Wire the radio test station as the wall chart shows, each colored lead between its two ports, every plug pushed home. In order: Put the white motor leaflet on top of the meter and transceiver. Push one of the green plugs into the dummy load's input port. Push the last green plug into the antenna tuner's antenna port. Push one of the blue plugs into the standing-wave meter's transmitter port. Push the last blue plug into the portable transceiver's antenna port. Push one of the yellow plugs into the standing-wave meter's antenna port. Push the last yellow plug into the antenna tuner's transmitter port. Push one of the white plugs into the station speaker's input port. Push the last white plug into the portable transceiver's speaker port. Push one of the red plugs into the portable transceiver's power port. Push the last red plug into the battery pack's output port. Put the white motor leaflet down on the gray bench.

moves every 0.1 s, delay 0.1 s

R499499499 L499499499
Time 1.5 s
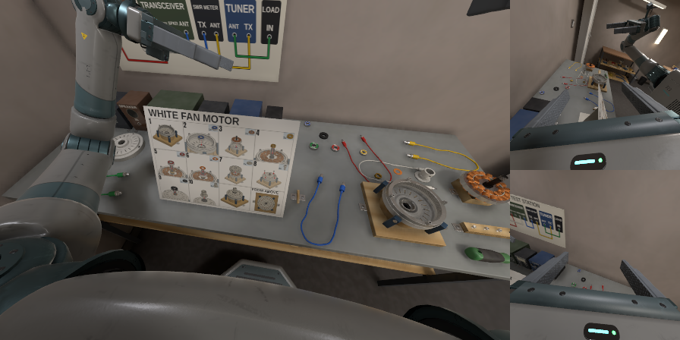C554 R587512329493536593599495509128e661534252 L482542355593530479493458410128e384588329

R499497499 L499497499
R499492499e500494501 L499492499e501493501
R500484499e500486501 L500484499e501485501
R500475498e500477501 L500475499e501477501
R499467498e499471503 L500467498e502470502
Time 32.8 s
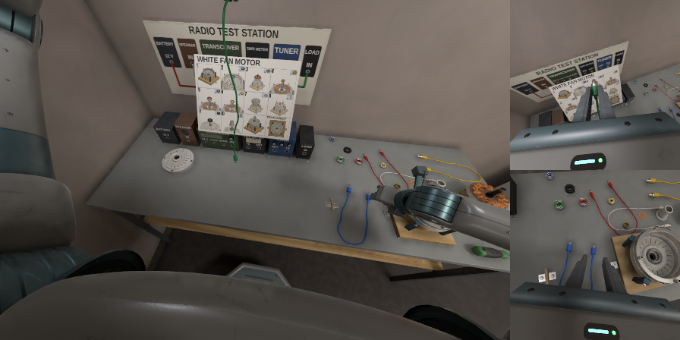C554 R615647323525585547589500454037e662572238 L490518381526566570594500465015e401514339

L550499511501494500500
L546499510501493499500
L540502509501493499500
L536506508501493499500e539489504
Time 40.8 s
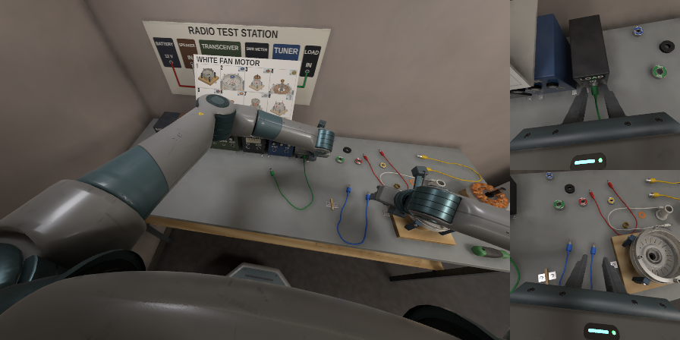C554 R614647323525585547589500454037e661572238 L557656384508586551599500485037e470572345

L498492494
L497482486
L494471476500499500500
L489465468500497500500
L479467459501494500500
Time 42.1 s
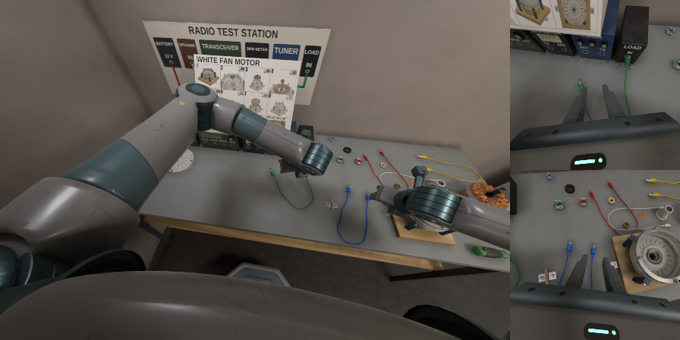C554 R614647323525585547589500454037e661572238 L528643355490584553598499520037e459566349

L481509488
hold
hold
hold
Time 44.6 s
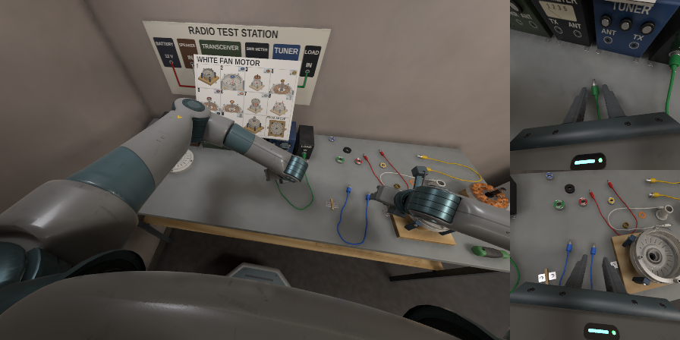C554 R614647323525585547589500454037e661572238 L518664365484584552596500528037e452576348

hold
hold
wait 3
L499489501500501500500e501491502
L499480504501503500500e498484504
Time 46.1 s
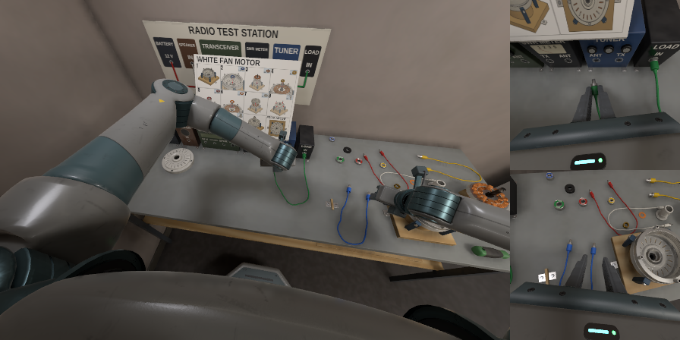C554 R614647323525585547589500454037e661572238 L519656375502583556600500495015e440564352

L501500516501509499500
hold
hold
hold
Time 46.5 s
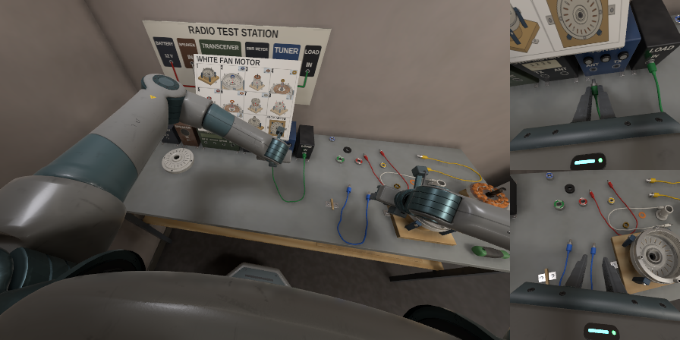C554 R614647323525585547589500454037e662572238 L519656380509582557599500485015e438563352

hold
L501499507498501500500
L503499515497501501500
L503499518497501501500
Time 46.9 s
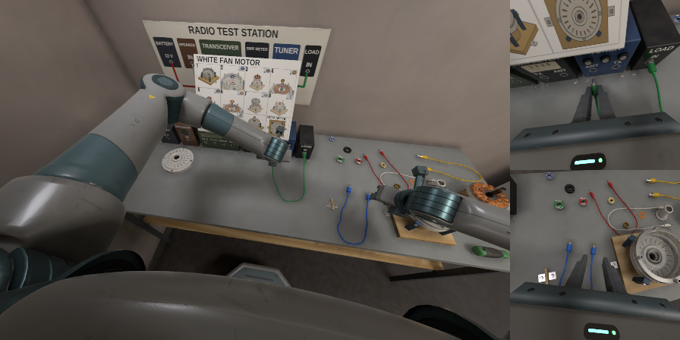C554 R615647323525585547589500454037e662572238 L520656382509583556599500484015e438562352

L503499516
L501499513499500500500
L501499511
L501499509
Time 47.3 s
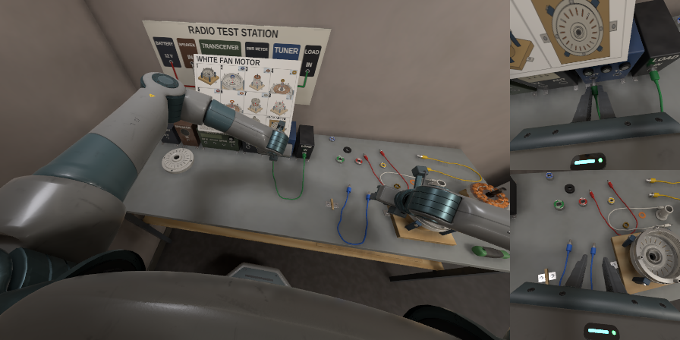C554 R614647323525585547589500454037e661572238 L521656387509584554599500484015e438562352

L500499508
L500499507
hold
hold
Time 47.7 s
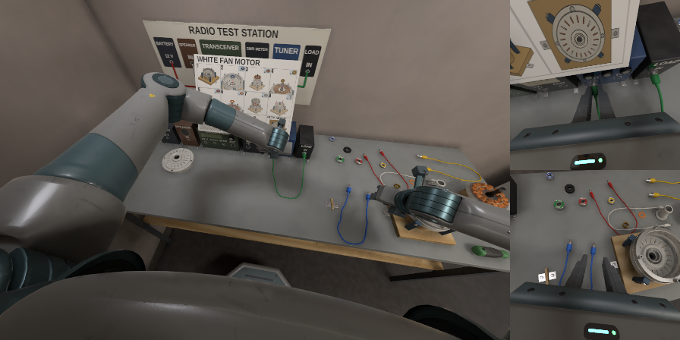C554 R615647323525585547589500454037e662572238 L521656389509584553599500484015e439562352

hold
L500499507
L501499510
L501499513
L501499515e504499500
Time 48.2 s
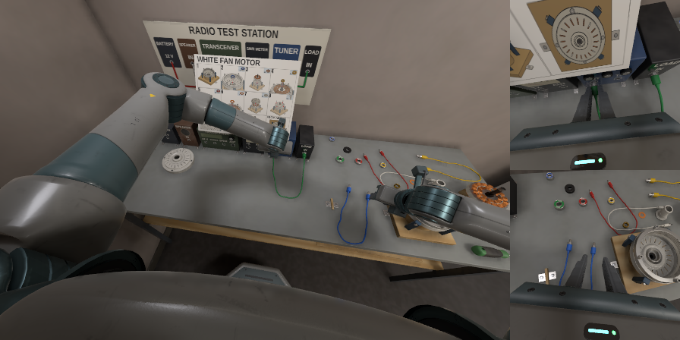C554 R615647323525585547589500454037e662572239 L521656390508585552599500484015e439562353

L501499515e504499500
hold
L500499508
L500499505
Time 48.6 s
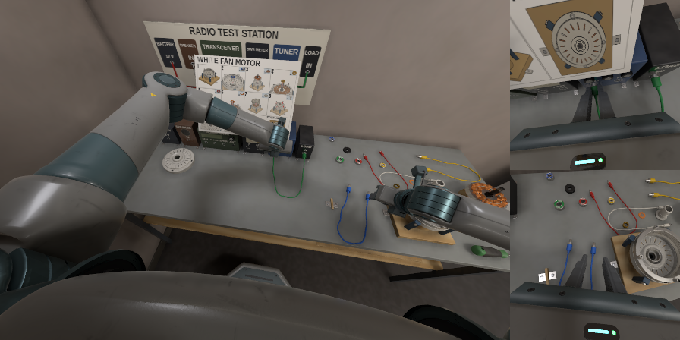C554 R615647323525585547589500454037e662572239 L522656391508585552599500484015e440562353

L499499502
L499499500
L499499498
L499499497
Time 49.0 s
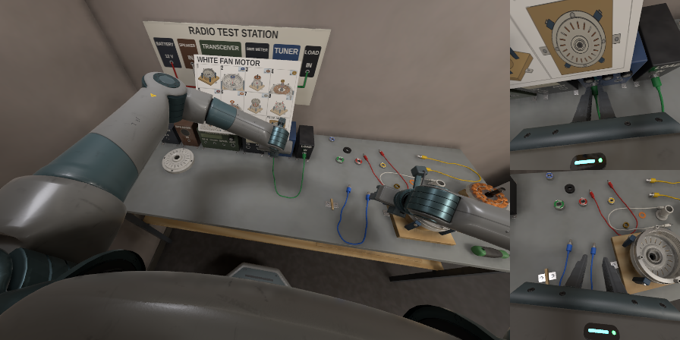C554 R615647323525585547589500454037e661572238 L521656390508584553599500484015e439562352

hold
L499499497
hold
hold
L499499497500500500522
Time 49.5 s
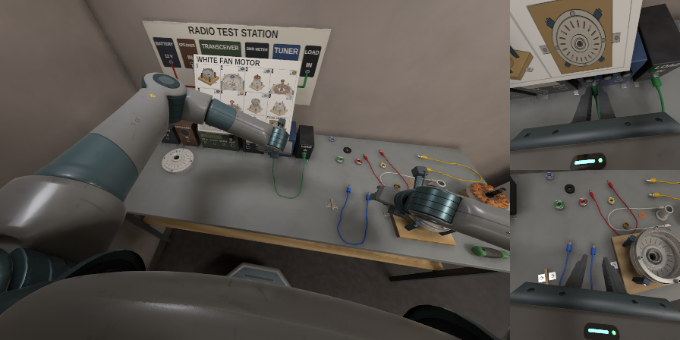C554 R614647322525585547589500454037e661572238 L521656389509584554599500484015e439562352

hold
hold
hold
hold
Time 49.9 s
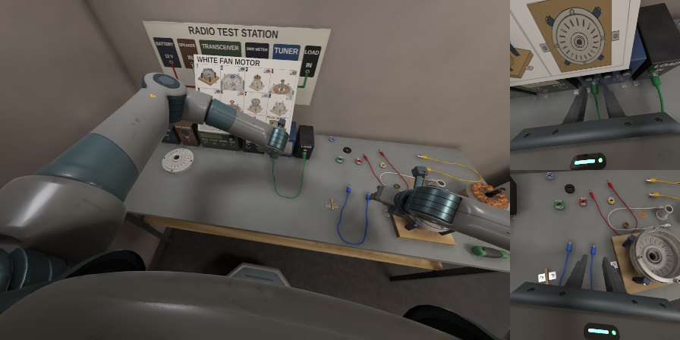C554 R614647322525585547589500454037e661572238 L521656389508584554599500484037e439562352

hold
L498494496
L497484490
L492473485e492480502
L485463483
L471458487501501500500
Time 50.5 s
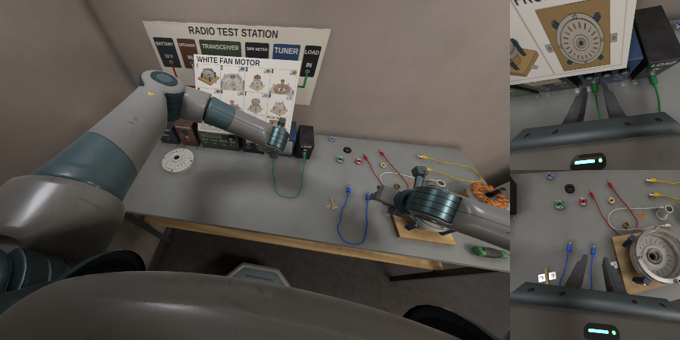C554 R614647322525585547589500454037e662572238 L520651386509584554599500484037e437557352

L456457494501502500500
L443459501502503500500e439468493
L435462506502503499500e431468488
L431466508503503499500e427472483
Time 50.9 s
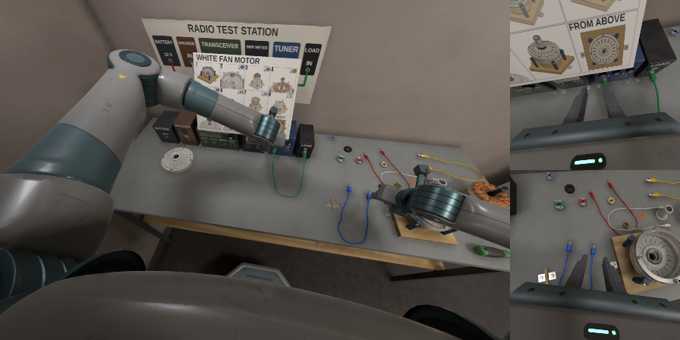C554 R614646323525585547589500454037e661571238 L507638385510583555598500482037e420546351

L429470508503503500500e427477479
L427475508503503500500e424482473
L425479509502503500500e424486468
L424483509502503499500e425490463
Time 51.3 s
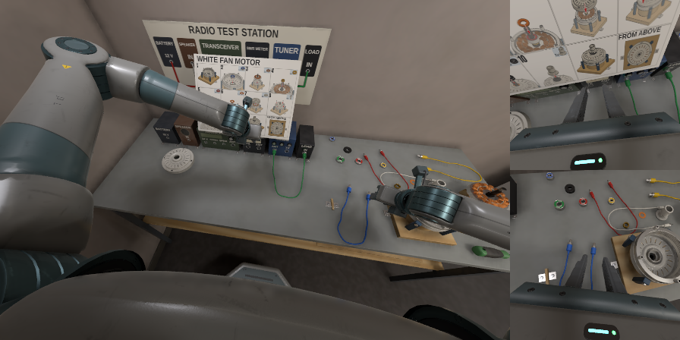C554 R615647323525585547589500454037e662572238 L486629388512581557598500479037e397541343

L423486509502503499500e428493459
L423488509503503499500e431495455
L423489509503503500500e432498451
L423489509503503500500e437499448
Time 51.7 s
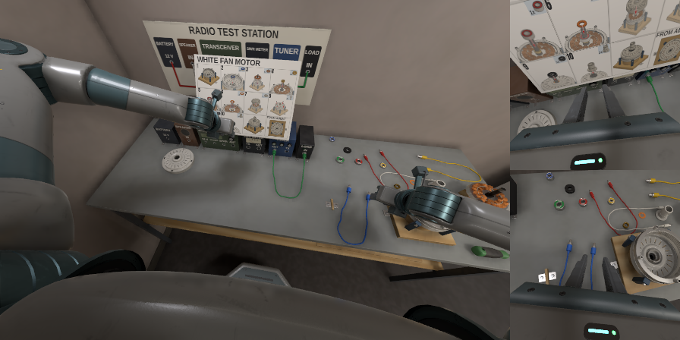C554 R615647323525585547589500454037e662572238 L463626391515579559597500475037e374539330

L424489509503503499500
L424489509503503499500e443510442
L424489510503503499500
L423489510503503499500
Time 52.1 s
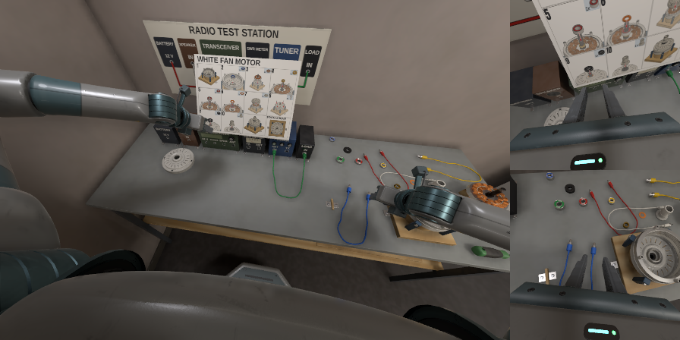C554 R615647323525585547589500454037e662572238 L440622394518578561596500472037e356541313

L424489509503503499500
L430489509503503499500
L440491507503503500500
L456493505
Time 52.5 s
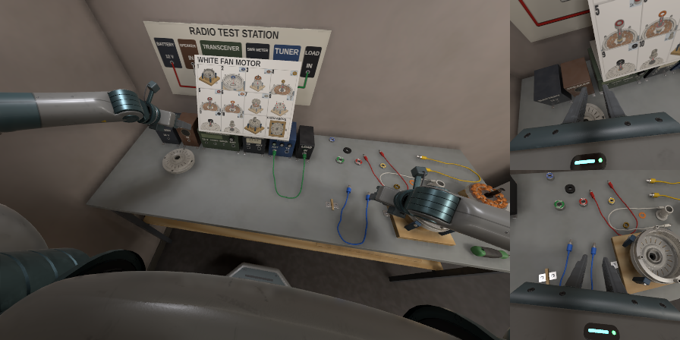C554 R615647323525585547589500454037e662572238 L418620398521576562595499469037e345544296

L474495503
hold
hold
hold
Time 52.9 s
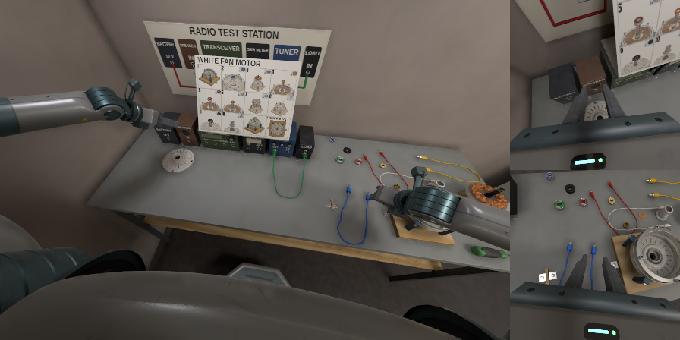C554 R615647323525585547589500454037e662572238 L409619399522575563594500467037e343545293

hold
hold
hold
L501499498
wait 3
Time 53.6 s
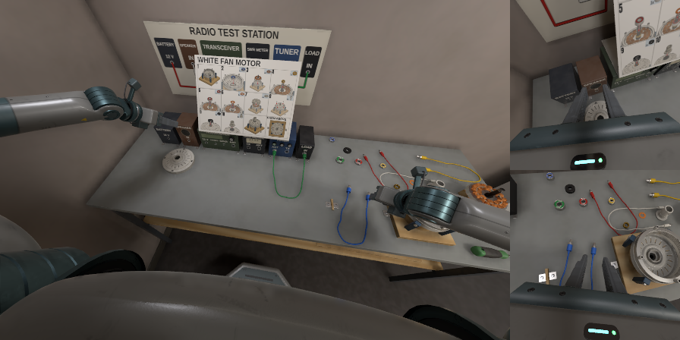C554 R615647323525585547589500454037e662572238 L409619399522575563595500467037e343545292

hold
R502505505
R505512512
R509521521
R511528526
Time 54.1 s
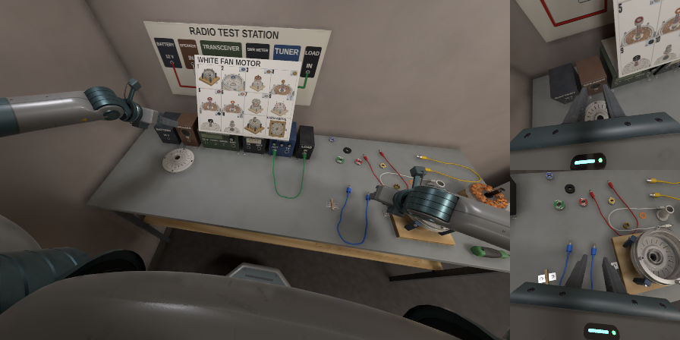C554 R616649325525585546589500453037e662574240 L409619399522575563595500467037e343545292

R510532525500499501500
R508534519
R505531511
R502526505501500500500
